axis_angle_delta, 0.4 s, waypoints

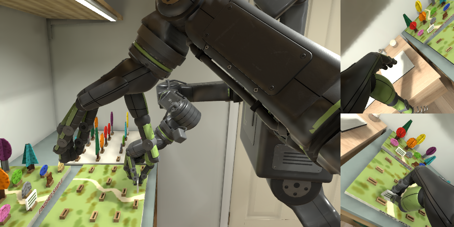R 398 82 943, 12 2 -99, 98 16 12, 0, tips 15 39 124, 25 50 126, 7 52 125, -10 43 56, -22 42 51. L 358 362 1141, 0 0 -100, -100 0 0, 96, tips 15 12 123, 21 -106 124, 4 -106 125, -13 -107 122, -28 -104 102. Base. Camera 239 682 1282, 12 -96 -24, -99 -13 2

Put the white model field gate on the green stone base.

right position: -0.2 0.3 -0.7; rotation: 0.89 0.23 0.40 0.3; thumb: 0.7 4.0 -2.4; index: -0.8 -2.2 -1.1; middle: -0.3 -2.0 -1.3; ring: 0.0 -0.1 0.0; little: 0.1 -0.1 0.0
left position: 0.0 -0.1 0.0; rotation: 0.98 -0.05 0.18 0.1
